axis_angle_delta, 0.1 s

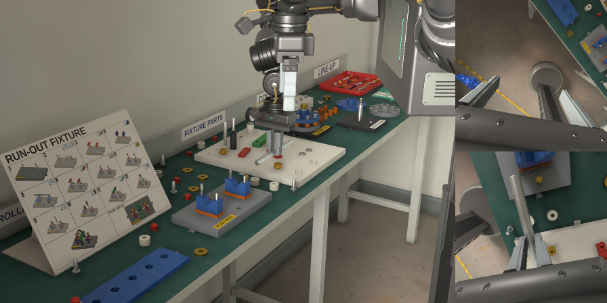R 387 -256 101, 0 0 -100, 84 -54 0, 15. L 400 329 442, 0 0 -100, 0 -100 0, 110. Base. Camera 486 1482 781, 2 -93 -37, -100 -2 0

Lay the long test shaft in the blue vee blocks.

right position: 3.9 4.2 0.6; rotation: 0.61 -0.77 -0.18 0.3; gripper: 0.0
left position: 0.0 0.0 0.0; rotation: -0.63 -0.59 -0.50 0.1
base: 0.0 0.0 0.0
